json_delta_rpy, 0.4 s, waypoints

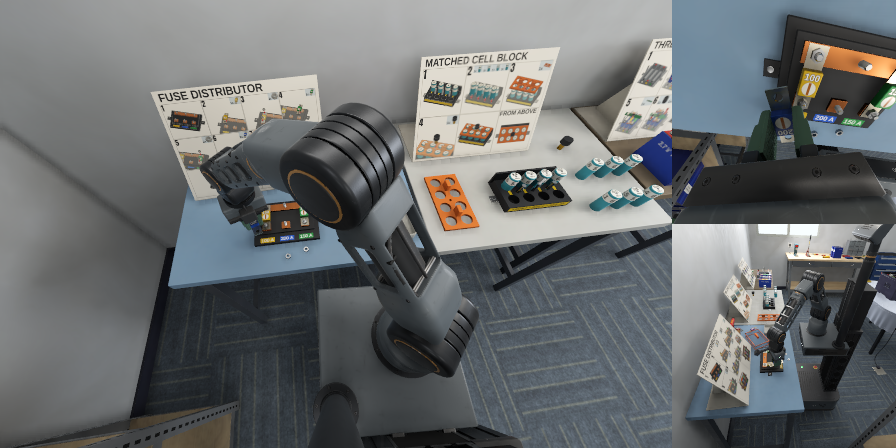R 363 358 78, -1 0 -100, 41 -91 -1, 22. Base. Head -4 60. Camera 6 162 649, 50 -3 -87, -7 -100 0

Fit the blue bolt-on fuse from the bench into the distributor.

{"arm": {"position": {"x": 38.6, "y": -70.5, "z": -14.5}, "rotation": {"roll": -0.5, "pitch": -0.3, "yaw": -19.0}, "grip": 0.00}, "base": {"forward": 0.1, "left": 0.0, "turn_left": 0.0}, "head": {"pan": 0.1, "tilt": -0.1}}
